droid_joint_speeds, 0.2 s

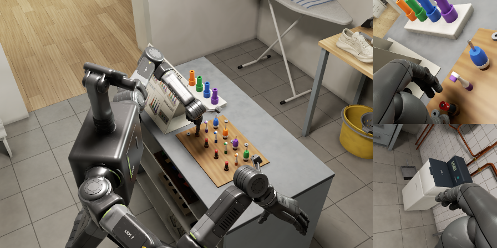R joints 93 44 -65 91 -114 90 -139, 559 -235 389, 0 0 -100, 100 0 0, 96, tips 15 -12 123, 21 106 124, 4 106 125, -13 107 122, -28 104 102. L joints 24 87 -55 126 46 -97 146, 247 485 79, 0 0 -100, 17 -98 0, 34, tips 15 -22 125, 24 -71 126, 7 -71 125, -10 -40 66, -21 -39 59. Torso joints 383. Base. Camera 383 -918 1398, -10 73 -68, 99 11 -3

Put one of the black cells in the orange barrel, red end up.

[0.00, 0.00, 0.00, 0.00, 0.00, 0.00, 0.00, 0.00, 0.000, 0.000, 0.000, 0.000, 0.000, 0.000, 0.000, 0.000, 0.000, 0.000, 0.000, 0.000, 0.000, 0.000, 0.000, -0.08, -0.07, -0.06, -0.07, -0.10, 0.07, 0.05, 0.73, 0.000, -0.025, 0.000, 0.000, 0.025, 0.000, 0.000, 0.020, 0.000, 0.000, 0.000, 0.000, 0.000, 0.000, 0.000, 0.000, 0.000, 0.000, 0.00]
